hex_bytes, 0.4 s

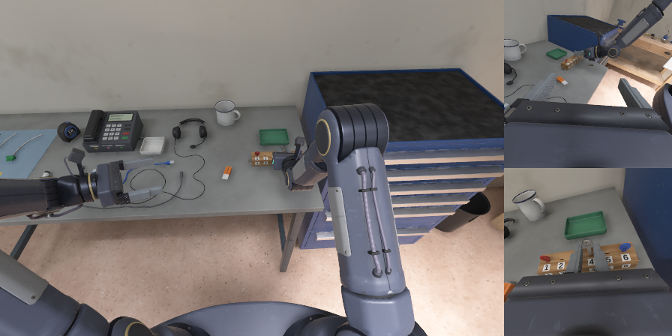R 115 643 628, -10 42 90, 99 12 5, 19. L -255 490 392, 88 20 42, 45 -14 -88, 110. Camera 709, 0 76 65, 100 0 0

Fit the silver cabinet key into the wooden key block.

7D980A80F800800800FF6800800800800800800000
